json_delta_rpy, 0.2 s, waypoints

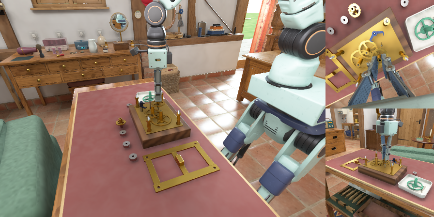R 486 -170 128, 0 0 -100, -28 -96 0, 12. Base. Camera 673 398 428, -29 -81 -52, -94 35 -1

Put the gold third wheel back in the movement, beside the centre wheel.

{"arm": {"position": {"x": 0.0, "y": 0.0, "z": -5.9}, "grip": 0.06}}
